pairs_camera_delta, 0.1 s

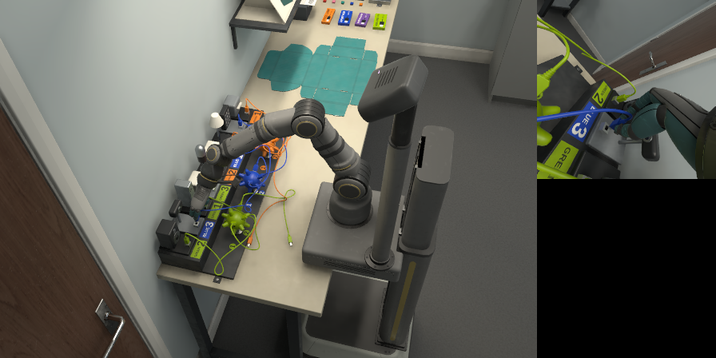R -225 115 1689, -21 59 78, -45 65 -61, 2, tips 12 29 105, 14 49 106, 6 37 55. Base. Camera 1491, -7 -64 -77

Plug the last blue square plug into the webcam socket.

position x=+0 y=+1 z=+1 rotation rx=-0.7 ry=-2.3 rz=-1.3 grip=-2 thumb thumb_x=+2 thumb_y=+9 thumb_z=-2 index index_x=+1 index_y=-8 index_z=-3 middle middle_x=+0 middle_y=+0 middle_z=+1 | base forward=+0 left=+0 turn_left=+0.0
